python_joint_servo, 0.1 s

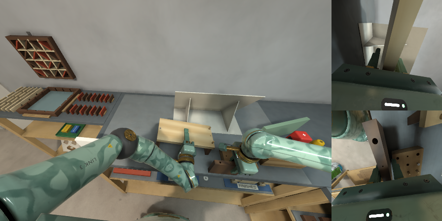R joints 65 62 -92 122 88 -88 0, 340 -270 80, 0 0 -100, 100 0 0, 28. L joints 64 -13 -132 72 31 -127 -104, 477 -64 109, 100 0 0, 0 -16 99, 36. Torso joints 387. Base. Head 5 46. Camera 130 6 626, 70 6 -72, 8 -100 0
right.servo_j([1.129, 1.089, -1.602, 2.134, 1.537, -1.538, 0.000])
right.gripper.move(0.028)
left.servo_j([1.125, -0.220, -2.312, 1.262, 0.535, -2.217, -1.821])
left.gripper.move(0.036)
torso.move(0.387)
base.move(0.000, 0.000, 0.000)
head.move(0.081, 0.798)

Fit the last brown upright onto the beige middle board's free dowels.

right.servo_j([1.116, 1.084, -1.604, 2.123, 1.520, -1.523, -0.007])
right.gripper.move(0.023)
